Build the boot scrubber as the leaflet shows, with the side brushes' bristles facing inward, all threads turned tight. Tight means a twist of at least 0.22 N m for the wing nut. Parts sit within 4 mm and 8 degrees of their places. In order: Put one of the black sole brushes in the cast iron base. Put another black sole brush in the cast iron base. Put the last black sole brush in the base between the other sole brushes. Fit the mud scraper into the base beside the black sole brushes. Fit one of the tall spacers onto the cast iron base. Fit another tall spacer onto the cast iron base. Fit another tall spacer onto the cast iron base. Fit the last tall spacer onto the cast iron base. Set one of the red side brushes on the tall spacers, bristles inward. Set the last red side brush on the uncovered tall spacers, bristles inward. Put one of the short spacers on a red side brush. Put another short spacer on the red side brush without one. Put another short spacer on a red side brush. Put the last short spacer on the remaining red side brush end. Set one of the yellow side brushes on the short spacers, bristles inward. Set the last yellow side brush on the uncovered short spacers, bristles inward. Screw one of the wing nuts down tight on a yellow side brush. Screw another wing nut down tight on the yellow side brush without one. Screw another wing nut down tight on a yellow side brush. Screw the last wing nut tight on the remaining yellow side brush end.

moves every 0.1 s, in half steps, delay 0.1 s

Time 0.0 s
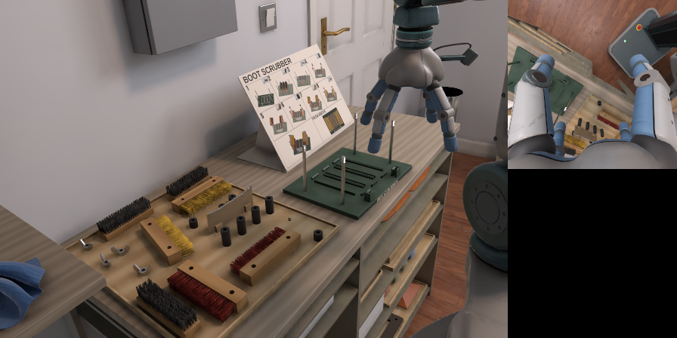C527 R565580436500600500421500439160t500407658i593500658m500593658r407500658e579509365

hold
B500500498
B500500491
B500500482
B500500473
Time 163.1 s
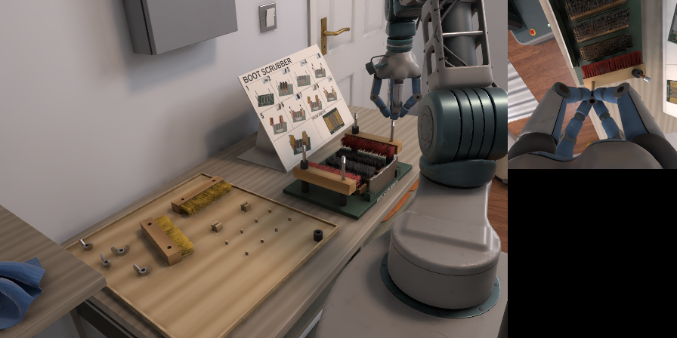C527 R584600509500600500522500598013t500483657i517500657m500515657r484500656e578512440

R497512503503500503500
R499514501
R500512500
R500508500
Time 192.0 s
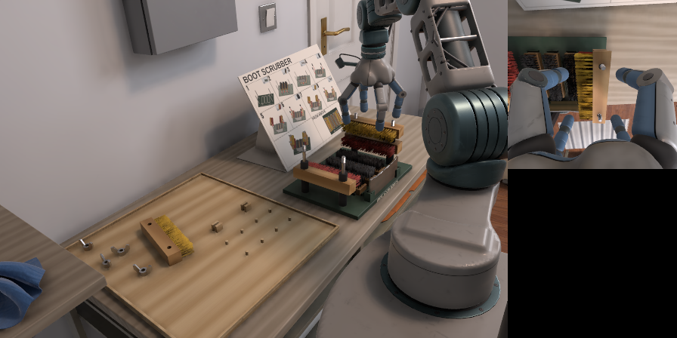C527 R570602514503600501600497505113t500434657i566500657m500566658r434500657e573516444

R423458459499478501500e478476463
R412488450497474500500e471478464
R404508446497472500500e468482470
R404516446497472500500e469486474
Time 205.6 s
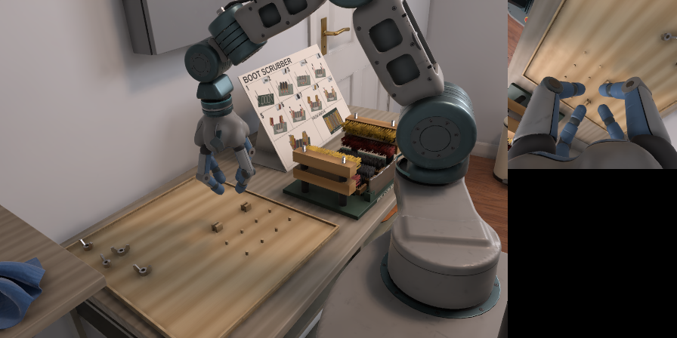C527 R475606441503600502427500569039t500470656i528500655m500528655r471500655e533507416

R403516445499464501500
R403516445497464503500i501500500e427534490
R404516446497464503500
R407520446500464503500
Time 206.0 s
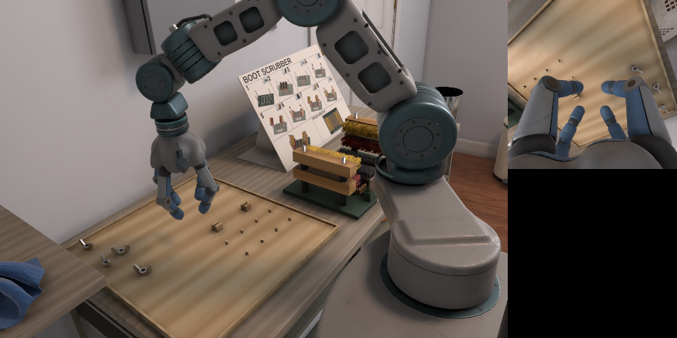C527 R454609429502600501412501547050t500466657i534500658m500534657r466500657e516513414

R408530448500466503500
R416542451500470503500
R442554468500478503500
R467562481500486503500
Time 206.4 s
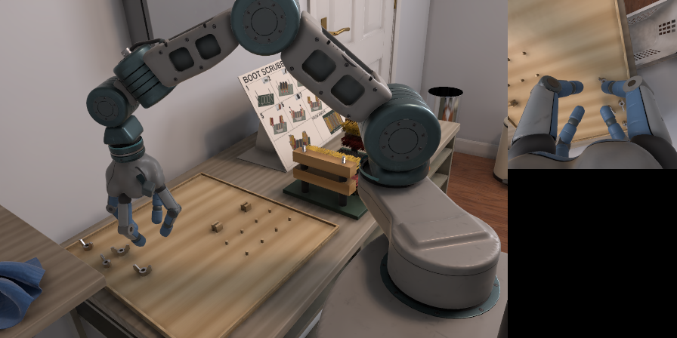C527 R437614419501600500404501526050t500465657i534500657m500534657r466500657e500521410

R486552494
R496536498
R501518501
R501506501500500500500
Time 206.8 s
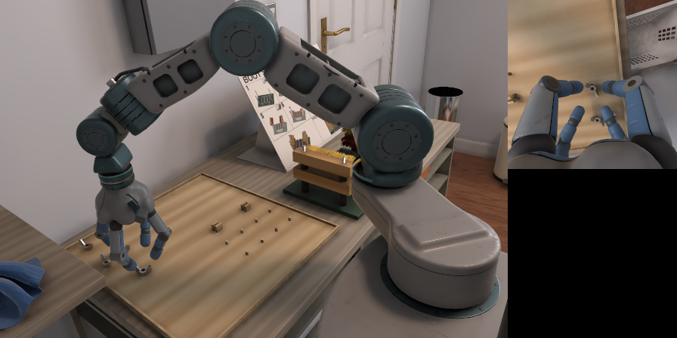C527 R430625415500600500402500518050t500465657i534500657m500534657r466500657e493526409

hold
hold
R500516500500502500500
R500532500
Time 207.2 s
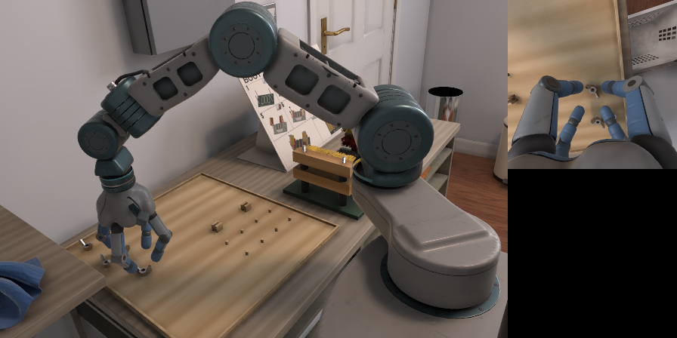C527 R430627415500600500402500518050t500465657i534500657m500534657r466500657e493527409

R499538499
R500530500
R503518500
hold
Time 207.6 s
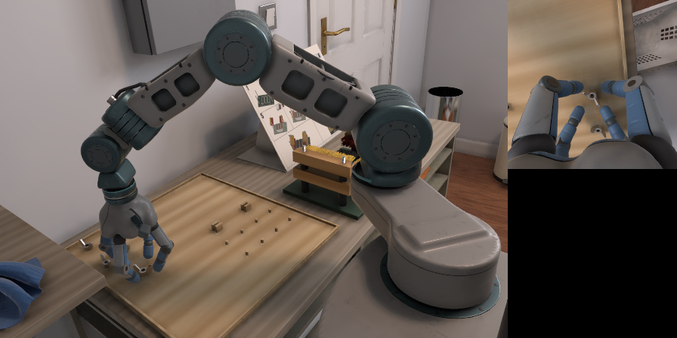C527 R430634415501600500402501519050t500465657i534500657m500534657r466500657e491530409

R500500500
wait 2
Rt500504500i495500500m500495500r505500500
hold
Rt500504500i495500500m500495500r505500500
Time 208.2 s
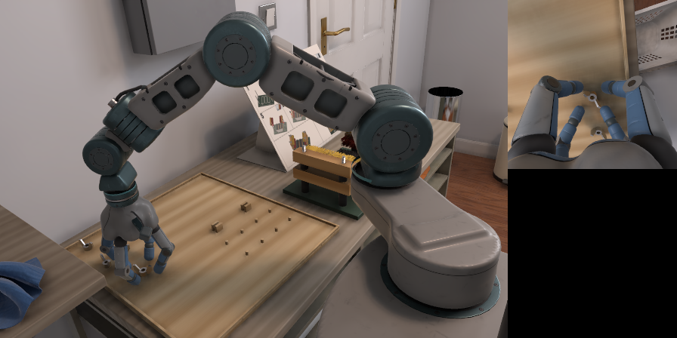C527 R430634415500600500402500519049t500466657i534500657m500534658r466500657e490530409

Rt500504500i495500500m500495500r505500500
Rt500501500i498500500m500498500r502500500
Rt500504499i494500498m500494498r506500498
Ri494500498m500494498
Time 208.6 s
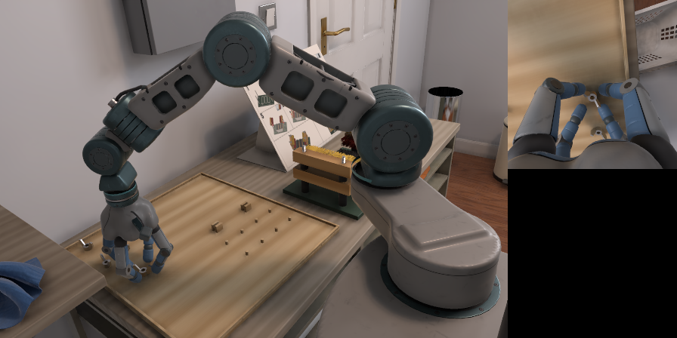C527 R430634415500600500402500519039t500471657i528500657m500528658r472500657e490530409

Rt500504499m500493498r506500498
R500490500
R500474500t500504499
R508452503e525482501
